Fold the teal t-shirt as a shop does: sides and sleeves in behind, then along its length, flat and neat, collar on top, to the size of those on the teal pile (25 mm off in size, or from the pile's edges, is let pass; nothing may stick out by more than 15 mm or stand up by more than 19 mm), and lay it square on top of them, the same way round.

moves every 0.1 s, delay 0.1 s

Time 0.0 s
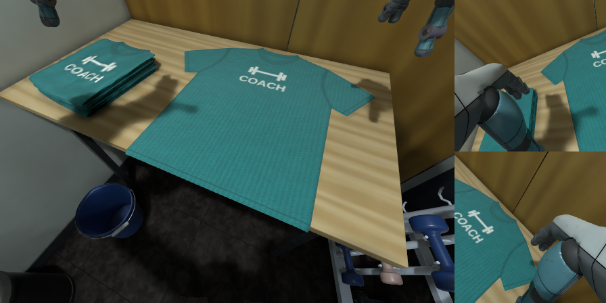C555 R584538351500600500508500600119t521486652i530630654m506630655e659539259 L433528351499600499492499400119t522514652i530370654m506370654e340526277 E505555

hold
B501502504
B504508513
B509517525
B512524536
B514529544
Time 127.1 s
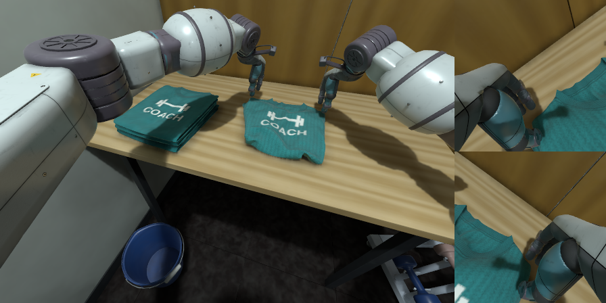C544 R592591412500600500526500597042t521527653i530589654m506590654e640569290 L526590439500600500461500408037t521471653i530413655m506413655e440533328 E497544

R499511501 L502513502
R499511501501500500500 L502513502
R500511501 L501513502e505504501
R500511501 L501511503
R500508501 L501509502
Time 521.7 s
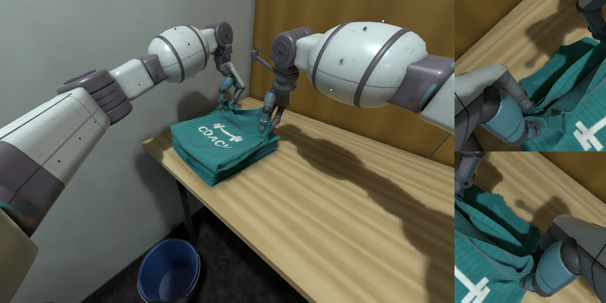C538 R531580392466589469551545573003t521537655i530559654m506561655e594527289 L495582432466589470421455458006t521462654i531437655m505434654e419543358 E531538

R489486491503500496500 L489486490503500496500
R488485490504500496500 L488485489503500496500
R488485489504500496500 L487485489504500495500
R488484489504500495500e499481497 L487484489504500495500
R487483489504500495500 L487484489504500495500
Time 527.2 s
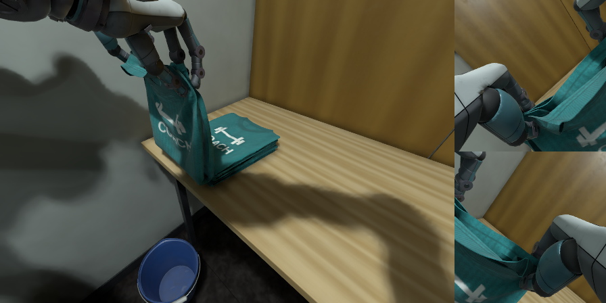C538 R478528346531591527553460575003t521537655i530559654m506561655e556469281 L443530385531591527420541457006t521461654i531436655m505433655e332531284 E531538

R502507501499500501500 L502507502499500502500
R504505503498501502500e505503501 L504505503498500502500
R506505506498500503500e508503500 L506504506498500502500
R510504509498500503500 L510504508498500503500
R512504510498500503500 L512504510498500503500
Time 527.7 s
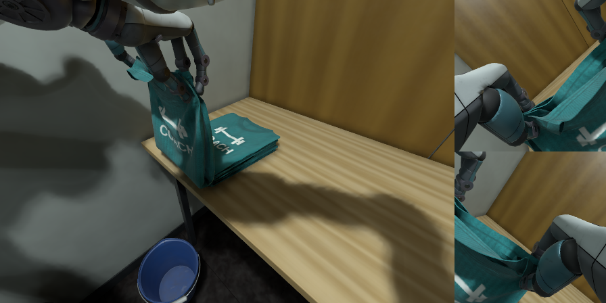C538 R481531348527593525554464576003t521537655i530559654m506561655e560471282 L446533388528593524418536455006t521461654i531436655m505433655e334531289 E531538

R513504511497500503500 L513504512498500503500
R514504512497500503500 L513504512498500503500
R513505511498500503500 L513504511497500503500
R512506510498499503500 L513505511497500503500
R512506511497500504500e514507500 L513506510497500504500
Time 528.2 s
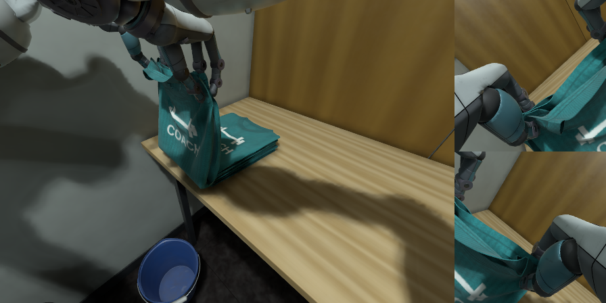C538 R487534354522595520556471578003t521537655i530559654m506561655e567476283 L452536394522596519416529454006t521461654i531436655m505433655e340533302 E531538

R513507511496500504500 L512507511497500504500
R512507510497500504500 L512507511497500504500
R513508511497500504500 L512508511497500504500
R513509511497500504500 L513508511497500504500
R513509511496500504500 L513509511497500504500
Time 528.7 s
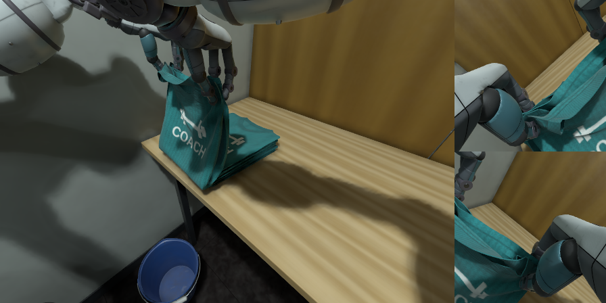C538 R494539360515598513558480579003t521537655i530559654m506561655e575482284 L459540400515598513414520452006t521461654i531436655m505434655e348536314 E531538

R513510511496500504500 L513509511497500504500
R513510511497500504500e513511500 L513510511497500505500
R512510511497500504500e511510500 L513510511496500505500
R513510511496500504500e512511500 L513510511496500504500e518501518
R513511511496499505500e513512500 L512510511497499504500
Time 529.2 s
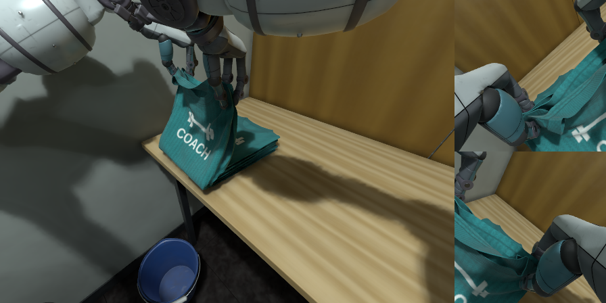C538 R500544366507600506559491580003t521537655i530559654m506561655e581488284 L466546405507600506413509452006t521461654i531436655m505434655e358538325 E531538

R512512510497500505500 L512511511497499505500
R511512510497500505500 L513513510496500505500
R512513511496500504500 L512513511496500505500
R513513511496500504500 L511513511497500505500
R511513510496500505500 L512513510497500504500
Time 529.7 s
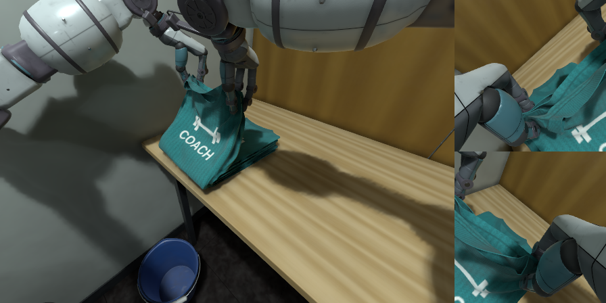C538 R507551371499600499559502580003t521537655i530559654m506561655e587496285 L472553411498600499413498451006t521461654i531436655m505434655e368540334 E531538

R511513510497500505500 L512513510497500504500
R511514510497500504500 L512513510496500505500
R512514510496500504500 L511514510496500505500
R512514509496500504500e506512501 L511514510497500504500
R512514510497500504500e507512500 L511514510497500504500
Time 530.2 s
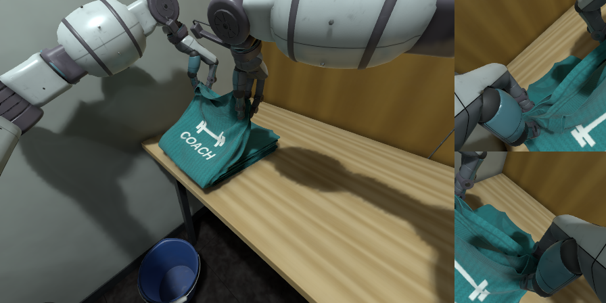C538 R513559376491599491559513580003t521537655i530559654m506561655e591504286 L478561416491599492414488451006t521461654i531436655m505434655e378542341 E531538

R510513509497500505500e508512499 L511513510496500505500
R511513509496500505500 L512512510496500505500
R511513510496500504500 L512512510497500504500e520498511
R511512510497500504500 L511512510497500504500e519498510
R510512509497500504500 L510512509497500504500e520500510
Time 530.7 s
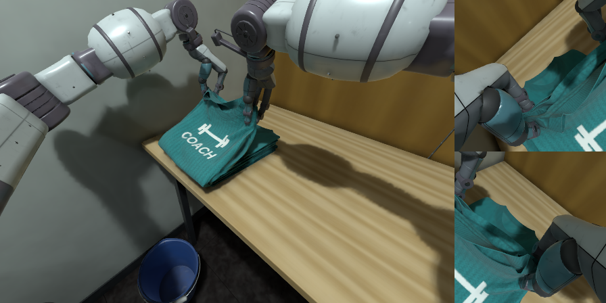C538 R517565381483597485558522579003t521537655i530559654m506561655e593509286 L483567421483597485415478452006t521461654i531436655m505434654e387542346 E531538

R511512508497500504500 L510513508497500505500e520501509
R510512509497500504500 L510512509497500504500
R509513508497500504500 L510512508497500504500
R509512508497500504500 L509512508497500504500
R509512507497500504500 L509511508497501504500
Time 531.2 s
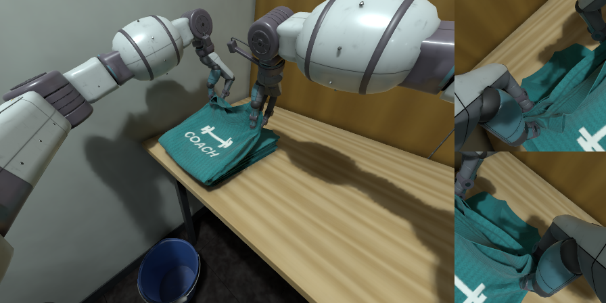C538 R523573386475594478555532577003t521537655i530559654m506561655e595518287 L488574425475594478417468454006t521461654i531436655m505434654e401543352 E531538

R509511507497500504500 L509511507497501504500
R508512507496500504500 L509511507497500504500
R507512506496500504500 L508511507497500504500
R507511506497500504500 L507511507497500504500
R507510506497500504500 L506510506497500504500
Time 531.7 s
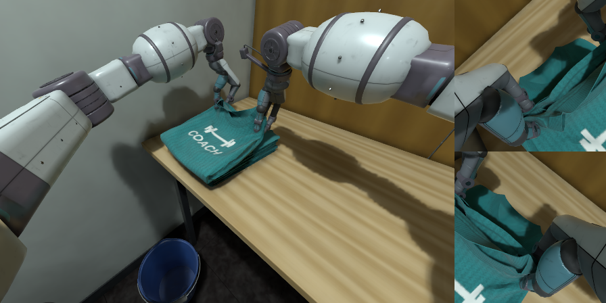C538 R527578389469591472553541575003t521537655i530559654m506561655e595523288 L492580429469591473419460457006t521462654i531436655m505434654e410543355 E531538

R506509505497500503500 L506509505497500504500
R505509505498500503500 L506509505498500504500
R505509505498500503500 L506509505498500504500
R505509504497500504500 L506509505497500503500
R505507504497500504500 L505508504497500503500
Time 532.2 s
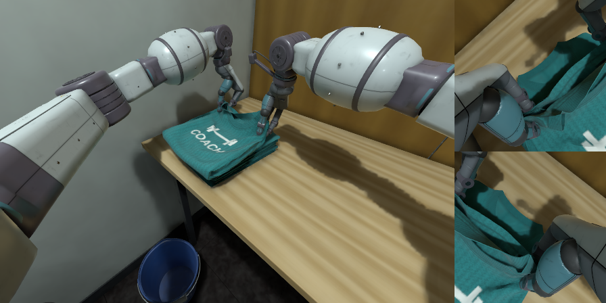C538 R530583392462586467549549572003t521537655i530559654m506561655e594530290 L495585432463587467423451459006t521462654i531436655m505434654e422544358 E531538

R504507504497500503500 L504507503497500504500
R503506503497500503500e496502503 L504506503498501503500
R503505502498500502500 L504505503498501502500
R502502502 L502503502499500502500
R501501501
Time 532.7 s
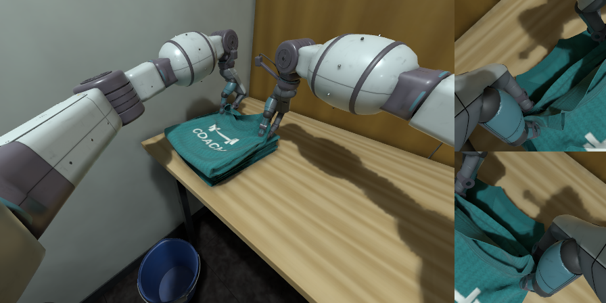C538 R531586393458583463547554570003t521536655i530559654m506561655e593532290 L497588433458583463425446462006t521462654i531436655m505434654e429544359 E531538

R500500500500500500500
hold
hold
hold
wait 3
R501499500501500499500t501522494i499494498m500496498 L500499500501500498500t501482495i498510496m501504498
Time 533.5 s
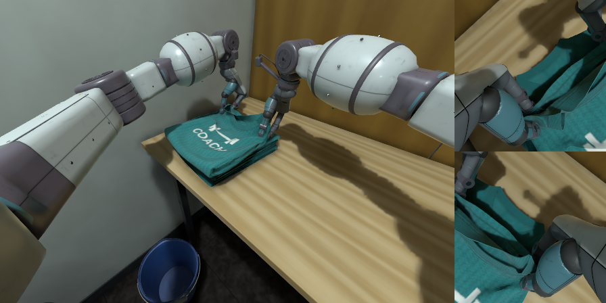C538 R531586393458583463547554570003t521536655i530559654m506561655e593532291 L497588433458583464425446462006t521462654i531436655m505434654e429544359 E531538

R502498500503500497500t501508497i500509502m499510501 L499498500502500496500t501495498i499495501m500491501e487499498
R502498499504500496500t500487499i500527504m499533503 L499498501503500495500t500515500i500476502m500478501
R501498499504500496500t500474499i500542500m500536501 L499497501504499495500t500527499i500466500m500465500
R501498500503500496500t500473500i500535498m501523499 L501498500504499496500t500527499i500471498m500473499
R501498501503500495500t500486499i500520497m501512498 L500498500504500496500t500514499i500481497m500484499
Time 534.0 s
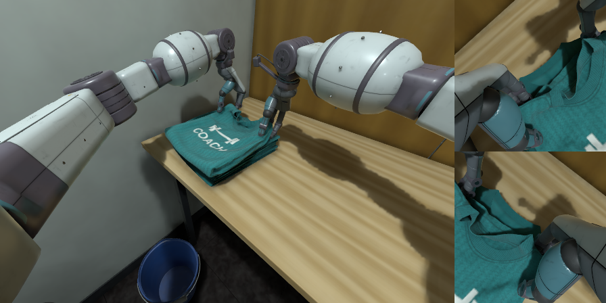C538 R532585393464588469551547573060t521516654i530597656m506595656e595529289 L497587433465588469422454458061t521484653i530404656m506401655e422544358 E531538

R501498502504500495500i500509498m501512498 L500499501504500495500i500491499
R500498501504500496500m500507499 L501498502503500495500i500496500
R501498501504500496500i500501500 L501497501503500495500i500499500
R501498501504500496500i500499501 L502497501504500496500
R501498501504500496500 L501499500504500496500
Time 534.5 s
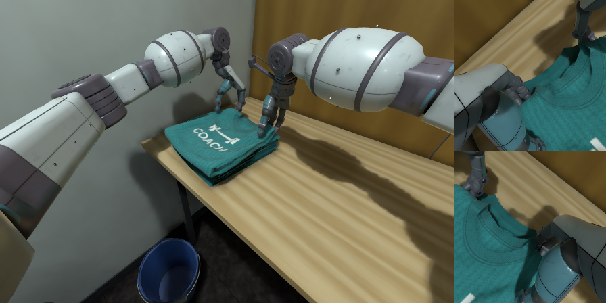C538 R533584394472593475554537576073t521512653i530605654m506605654e595526288 L498586434472593475418464455072t521489653i530396654m505396654e416545357 E531538

R501498501503500496500 L501499501503500496500
R501498501503500496500 L500498501503500496500
R501498502504500496500 L501498502504500496500
R502498501504500496500 L501498501504500496500
R501498500503500496500 L501498500503500496500
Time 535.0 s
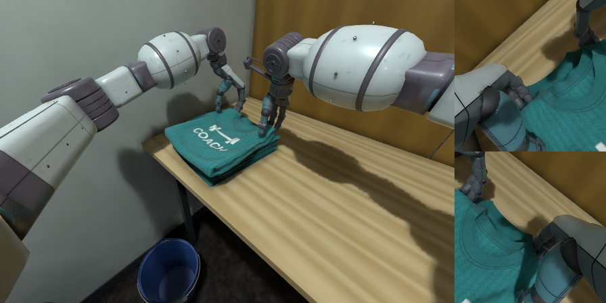C538 R534583395479596482557527578072t521512653i530604655m506605654e596524288 L499585435479596482416473453072t521489653i530396654m506396654e411547355 E531538

R500498500502500497500 L501498500503500496500
R500498500502500497500e499494500 L500498500502500497500
R500498500502500498500e499493500 L499498500501500498500
R500498500 L500498500501500499500
R500498500501500499500 L500498500501500499500
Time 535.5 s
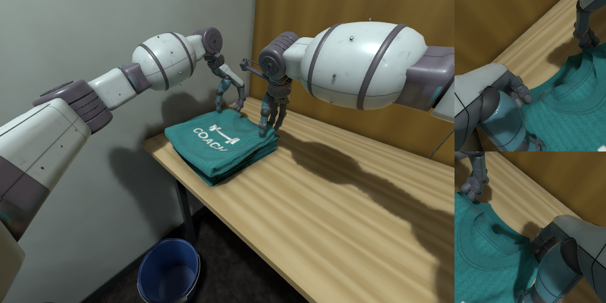C538 R534582395483597485558522579072t521512653i530604655m506605654e596521287 L499584435484598486415479452072t521489653i530396654m506396654e407548354 E531538

R500498500 L500499500
L500498500
R500497500501500499500 L500497500501500499500
R500497500 L500497500
R500497500 L499497500
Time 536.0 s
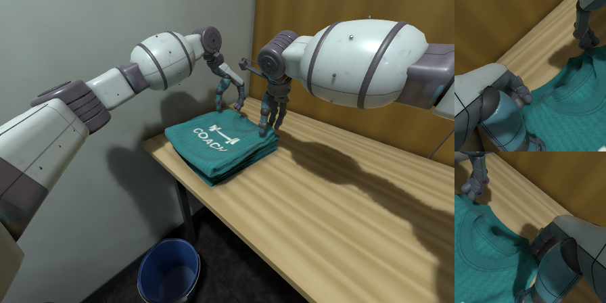C538 R535581395485598487558520579072t521512653i530604655m506605654e596520287 L499583435485598487414481452072t521489653i530396654m506396654e406548354 E531538

R500497500 L500496500500500499500
R500497500501500499500 L500497500
R500497500 L500497500501500499500
R499497500 L500496500
R499496500500500499500 L500496500
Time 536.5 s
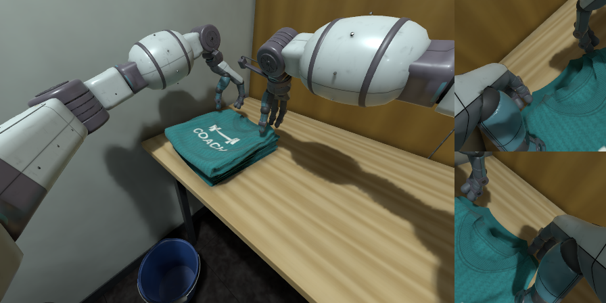C538 R534579395486598488558518579072t521512653i530604655m506605654e596519287 L499581435487598488414482452072t521489653i530396654m506396654e406548354 E531538

R500497499 L500497500501500499500
hold
R500499500
hold
R500500500 L500500500
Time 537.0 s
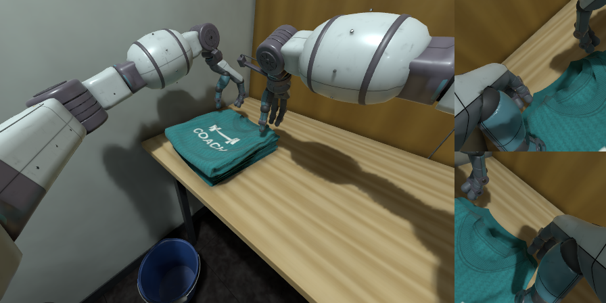C538 R534578395487598488558518579072t521512653i530604655m506605654e595519287 L499580435487599489414483452072t521489653i530396654m506396654e405548354 E531538

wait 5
Rt500501500 Lt500499500i500501500
R501499502500499501500t500504500i500497500m500496500 L502499499499500501500t500495500i500504500m500504500
R501499504t500508500i500493500m500493500 L505499499498501502500t500492500i500508500m500507500
R502499505499498502500t500505500i500491500m500490500 L507499499498502502500t500495500i500505500m500510500
R502499506498498503500t500504500i500495500m500495500 L509499498498502502500t500496500i500505500m500505500
R503498507498498503500t500503500i500495500m500495500 L509499498497502502500t500497500i500505500m500504500e512493504
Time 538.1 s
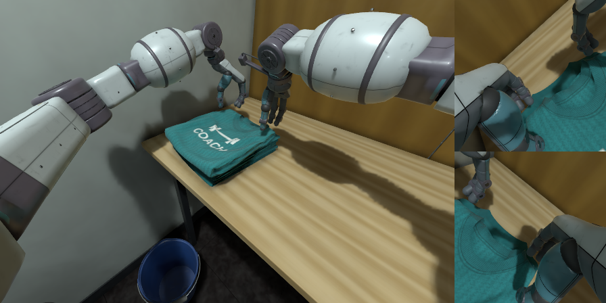C538 R535578397485598486556520580058t521518653i530597655m506596654e595520288 L501580435485598486414480454058t521482653i530402654m506404654e409547355 E531538

R502499507498497504500t500503500 L510499498497503503500t500497500e516493505
R502499508498497504500t500504500 L510499498497503503500t500496500
R503500508498497504500i500497499 L511500498496503503500i500502500m500502500
R502500508498497504500t500500501i500500499 L510501498496503504500t500500501i500501500m501500500
R502500508498497504500t500501500i500501500 L510501498496503504500t500499500i500501500m500501500
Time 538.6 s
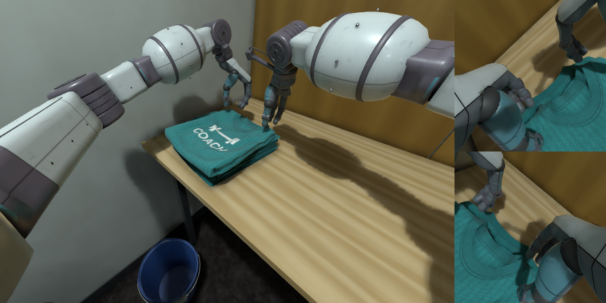C538 R536577401479596481550527582049t522522653i530592654m506593654e593523289 L506579433479596481413473460049t521478653i530408654m506408654e419544358 E531538

R502501508498497504500 L510501497496503503500i500499500m500499500
R503502507498498504500 L508502498497502503500
R502503506498499504500 L507504499497502503500
R502504506498499503500 L507506498497502502500
R501506506498499502500 L507508498498501502500
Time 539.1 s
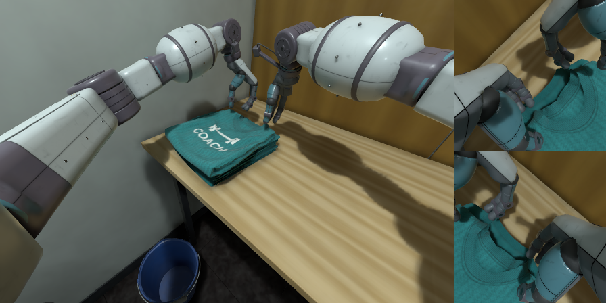C538 R537578404472593476544534583049t522523653i530593655m506593654e590526291 L511580432473593475413465466049t521477653i530407654m506407654e428544359 E531538

R501506505499499502500 L505508499498501502500
R501505504499499502500e498502500 L504506500498501502500
R502504503 L503505499
R501502501500500501500
hold
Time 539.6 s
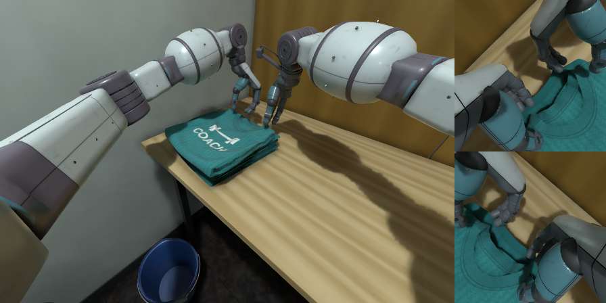C538 R537581406470592473542538583049t522523653i530593655m506593654e588528292 L513584431469591473413462469049t521477653i530407654m506407654e431544359 E531538

hold
hold
R500502501 L500502500499500500500
R500504500 L500504500
R499506500499500500500 L500506500500500501500
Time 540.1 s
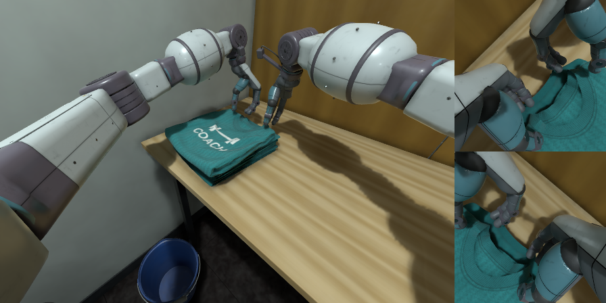C538 R537581407469592474542538583049t522523653i530593655m506593654e589528292 L513584431470591472413461469049t521477653i530407654m506407654e431545360 E531538

R499507500 L500507500500500501500
R499507500499500501500 L500507499
R499507500 L500507499499500500500
R499506500 L500505500
R499505499 L500504500
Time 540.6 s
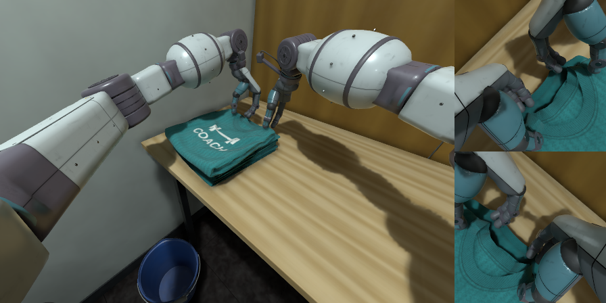C538 R537585406469591472541539582049t522523653i530593655m506593654e588531293 L513588431469591472414460469049t521477653i530407654m506407654e432546359 E531538

R500503499
L500502499500500501500
hold
hold
hold
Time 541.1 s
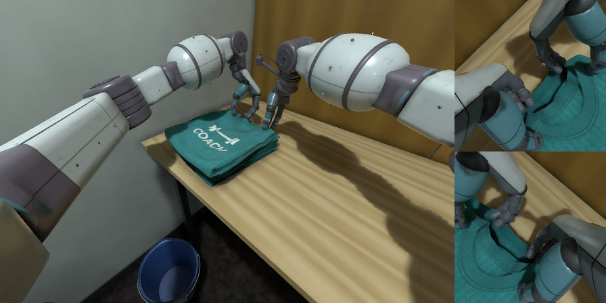C538 R537586406469591472541539582049t522523653i530593655m506593654e588531293 L513589431468590472414460469049t521477653i530407654m506407654e432546359 E531538

hold
Rt500503500i500497500m500497500 Lt500497500i500503500m500503500
Rt500505500i500495500m500495500 Lt500495500i500505500m500504500
Ri500495500m500495500 Lm500504500
Rt500504500i500495500m500495500 Lt500496500i500505500m500504500
Rt500504500i500495500m500495500 Lt500497500i500505500m500504500
Ri500495500m500495500 Lt500497500i500505500m500504500
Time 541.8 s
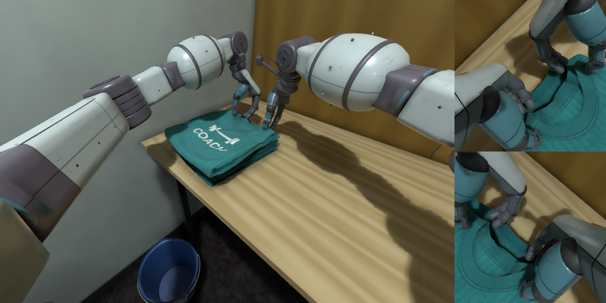C538 R537586406469591472541539582037t522529653i530587655m506586654e588531293 L513589431468590472414460469038t522471653i530413654m506413654e432546359 E531538

Rt500504500i500495500m500495500 Lt500496500i500505500m500504500
Rt500504500i500495500m500495500 Lt500496500i500505500m500504500
Rt499504500i500495500m500495500 Lt500496500i500505500m500504500
Rt499504500i500495500m500495500 Lt500496500i500505500m500504500
Rt500504500i500495500m500495500 Lt500496500i500505500m500504500
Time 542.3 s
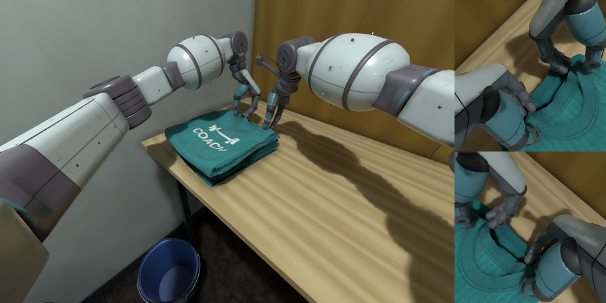C538 R537586406469591472541539582024t521534653i530579655m506578654e588531293 L513589431468590472414460469025t522466653i530421655m506419654e432546359 E531538

Rt500505500i500495500m500495500 Lt500496500i500505500m500504500
Rt500505500i500494500m500495500 Lt499496500i500505500m500504500
Rt500505500i500494500m500495500 Lt499496500i500505500m500504500
Rt500505500i500494500m500495500 Lt500495500i500505500m500504500
Rt500505500i500494500m500495500 Lt500495500i500505500m500504500
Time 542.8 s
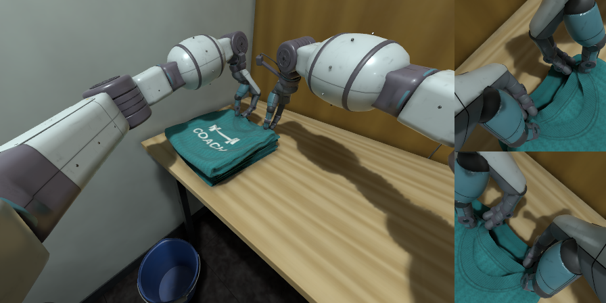C538 R537586406469591472541539582008t521541653i530570655m506570655e588531293 L513589431468590472414460469012t521460653i530429655m506426654e432546359 E531538

Rt500505500i500493500m500495500 Lt500495500i500506500m500504500
Rt500505500i500493499m500495500 Lt500495500i500506500m500504500
Rt500505500m500495500 Lt500495500i500506499m500504500
Rt500506500i500496499m500496500 Lt500495500i500505499m500505500
Rt500507500 Lt500494499m500505500
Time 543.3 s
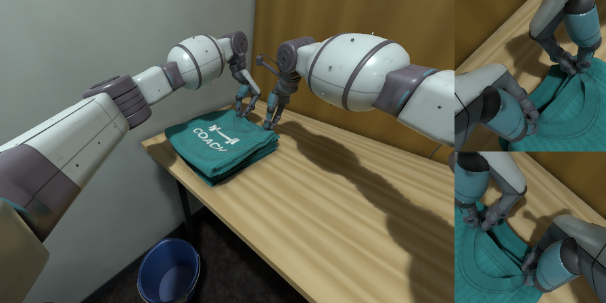C538 R537586406469591472541539582000t521547654i530561654m506563655e588531293 L513589431468590472414460469001t521455654i530435655m506431654e432546359 E531538

Rt500509499 Lt500498499m500505500
Rt501507498i499495499m500498499 Lm500506500
Rt502510496i499492497m500497498 Lt501493498i500506498m500501499
Rt502513495i499489496m500495498 Lt501488497i499508497m500501498
Lt502484495i499510496m500502497
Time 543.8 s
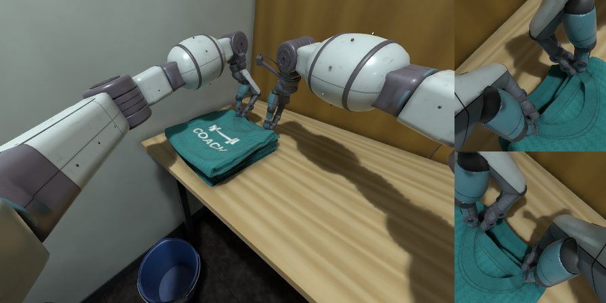C538 R537586406469591472541539582000t520550654i530561654m506560654e588531293 L513589431468590472414460469000t521456654i530437655m506436655e432546359 E531538

hold
Lt502485496
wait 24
R500498501 L500498501
R501497501 L501496501
R501496501 L502494501
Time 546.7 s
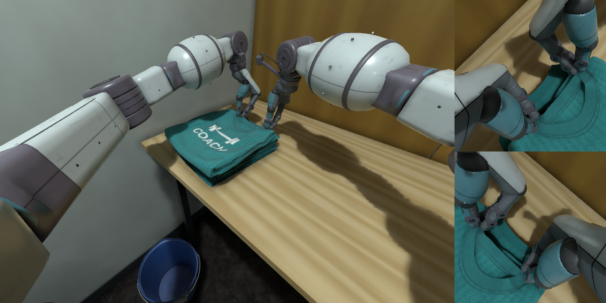C538 R537585406469591472541539582000t520550654i530561654m506559654e588531293 L513588431468590471414460469000t521453654i530436655m505435654e432546359 E531538

R501496501 L502494501
R502496503 L502494503
R503496504 L502495504
R503497504 L503497504
R503498504 L504498504e506494500
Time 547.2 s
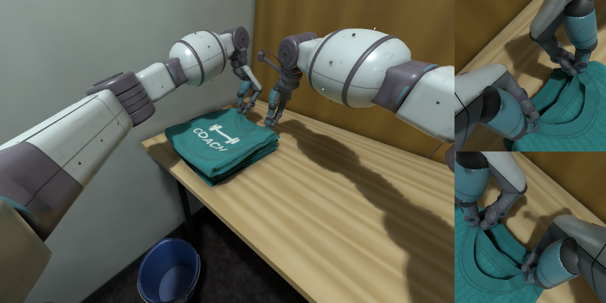C538 R538583408469591472541539582000t520550654i530561654m506559654e587530293 L514585432468590471414460469000t521453654i530436655m505435654e435544360 E531538

R504499504 L504498504
R504499504 L504498504
R503500504t502502499i500502500m500505500 L504500504
R503500504t501501499i500504500 L503500504
R503500504i501504500 L502500504
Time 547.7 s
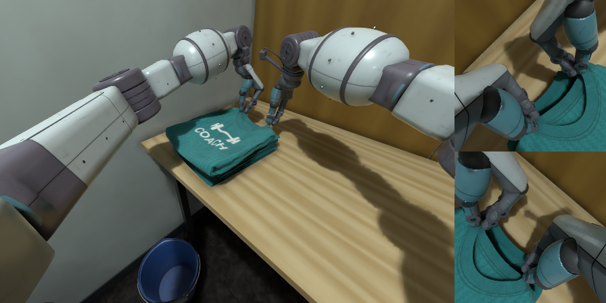C538 R540583410469591472541539582000t520548654i530561654m506563654e585530294 L516585434468590471414460469000t521453654i530436655m505435654e439543360 E531538

R502500503t501503499i501504500 L502499503
Rt501504499i501503500
Rt501505499i500503500 L501500500
Ri500503500
Rt501504499
Rt501503499i500504500
hold
Ri501504500
Ri501504500
Ri501503500
Ri500503500
hold
Ri500504500
Ri501504500
Ri501504500
Ri501504500
Ri500504500
Ri500504500
Ri500504500
Ri501504500
Rt501503499i501504500
Ri501504500
Ri500504500
Ri500504500
